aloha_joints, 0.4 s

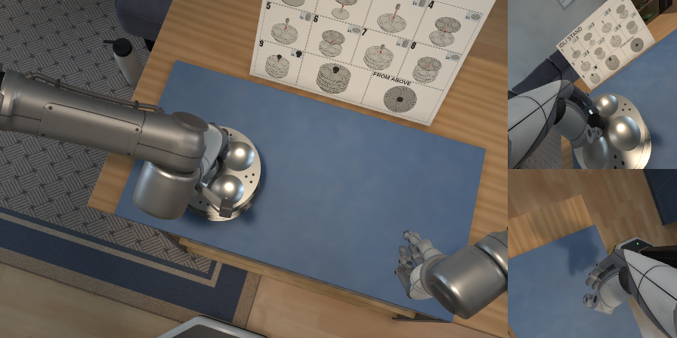R joints 74 84 -80 120 -92 65 22, 520 -279 133, 64 37 -67, -58 -34 -75, 16, tips 16 34 134, 25 67 135, 7 67 135, -11 43 71. L joints 111 54 -107 119 -116 60 -82, 550 103 166, 0 0 -100, -100 2 0, 24, tips 15 -29 134, 26 -70 135, 6 -70 135, -11 -47 60. Torso joints 657. Base. Camera 314 -44 1039, 27 8 -96, 30 -95 0
[1.938, 0.943, -1.860, 2.083, -2.021, 1.049, -1.434, 0.24, 0.015, -0.029, 0.134, 0.026, -0.070, 0.135, 0.006, -0.070, 0.135, -0.011, -0.047, 0.060, 1.295, 1.469, -1.404, 2.091, -1.600, 1.129, 0.389, 0.16, 0.016, 0.034, 0.134, 0.025, 0.067, 0.135, 0.007, 0.067, 0.135, -0.011, 0.043, 0.071, 0.657, 0.000, 0.000, 0.000]

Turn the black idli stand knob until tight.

[1.937, 0.942, -1.860, 2.081, -2.022, 1.048, -1.435, 0.29, 0.015, -0.026, 0.133, 0.026, -0.075, 0.135, 0.004, -0.073, 0.134, -0.011, -0.046, 0.060, 1.295, 1.469, -1.404, 2.091, -1.600, 1.129, 0.389, 0.16, 0.016, 0.034, 0.134, 0.025, 0.067, 0.134, 0.007, 0.067, 0.135, -0.011, 0.043, 0.072, 0.657, 0.000, 0.000, 0.000]
